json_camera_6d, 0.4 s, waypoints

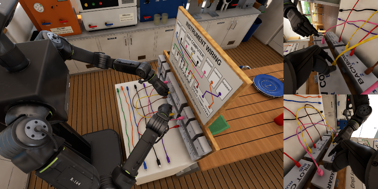R 146 101 722, 68 28 68, -24 -79 56, 16, tips 13 19 104, 12 60 106, 5 37 62, -8 34 55, -18 33 50. L 149 -10 836, 68 25 69, -28 -78 56, 2, tips 12 -28 104, 14 -48 105, 6 -37 53, -8 -35 47, -18 -35 42. Base. Camera 1661, -1 -58 -82
{"right": {"position": [0.146, 0.101, 0.722], "rotation": [-0.697, 0.542, 0.470, -0.239, -0.793, 0.560], "gripper": 0.016, "thumb": [0.013, 0.019, 0.104], "index": [0.012, 0.060, 0.106], "middle": [0.005, 0.037, 0.062], "ring": [-0.008, 0.034, 0.055], "little": [-0.018, 0.033, 0.050]}, "left": {"position": [0.149, -0.010, 0.836], "rotation": [-0.676, 0.569, 0.468, -0.275, -0.784, 0.556], "gripper": 0.002, "thumb": [0.012, -0.028, 0.104], "index": [0.014, -0.048, 0.105], "middle": [0.006, -0.037, 0.053], "ring": [-0.008, -0.035, 0.047], "little": [-0.018, -0.035, 0.042]}, "base": [0.000, 0.000, 0.000]}

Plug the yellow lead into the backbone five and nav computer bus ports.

{"right": {"position": [0.146, 0.101, 0.722], "rotation": [-0.697, 0.542, 0.470, -0.239, -0.793, 0.560], "gripper": 0.016, "thumb": [0.014, 0.019, 0.104], "index": [0.013, 0.060, 0.105], "middle": [0.005, 0.037, 0.062], "ring": [-0.009, 0.034, 0.055], "little": [-0.017, 0.033, 0.050]}, "left": {"position": [0.153, -0.010, 0.835], "rotation": [-0.681, 0.567, 0.462, -0.276, -0.784, 0.555], "gripper": 0.000, "thumb": [0.016, -0.050, 0.095], "index": [0.017, -0.027, 0.095], "middle": [0.006, -0.037, 0.054], "ring": [-0.008, -0.036, 0.047], "little": [-0.018, -0.035, 0.043]}, "base": [0.000, 0.000, 0.000]}
